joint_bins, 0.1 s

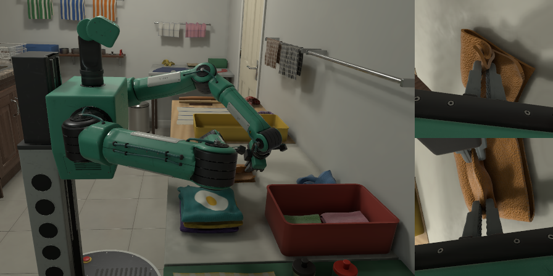R joints 92 34 -104 121 -128 44 113, 537 19 41, 40 57 -72, 0 -79 -62, 8. L joints 106 -9 -130 63 -64 99 62, 618 22 38, -16 60 -79, 0 -80 -61, 8. Torso joints 504. Base. Camera 315 -1192 610, 11 93 -34, 99 -10 3

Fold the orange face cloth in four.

128 128 128 128 128 128 128 15 128 128 128 128 128 128 128 13 129 128 128 128
